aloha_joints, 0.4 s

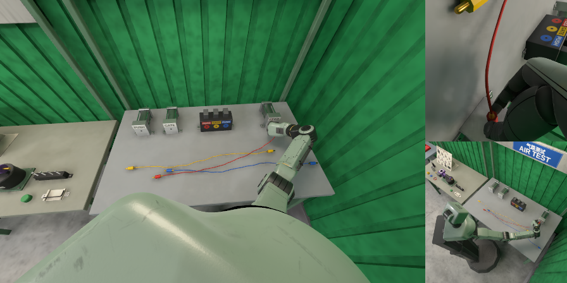R joints -3 39 54 52 -73 -157, 810 209 56, 77 37 -51, -56 78 -27, 4, tips 19 41 148, 21 74 150, 8 54 75, -14 52 67. Torso joints 670. Base. Head 43 54. Camera 83 50 790, 42 40 -81, 68 -73 0
[-0.057, 0.685, 0.936, 0.908, -1.270, -2.746, 0.04, 0.019, 0.041, 0.148, 0.021, 0.074, 0.150, 0.008, 0.054, 0.075, -0.014, 0.052, 0.067, 0.670, 0.000, 0.000, 0.000, 0.754, 0.949]

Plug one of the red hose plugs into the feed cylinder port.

[-0.064, 0.708, 0.893, 0.911, -1.253, -2.757, 0.00, 0.022, 0.064, 0.139, 0.025, 0.049, 0.140, 0.008, 0.053, 0.077, -0.014, 0.051, 0.069, 0.670, 0.000, 0.000, -0.001, 0.753, 0.949]
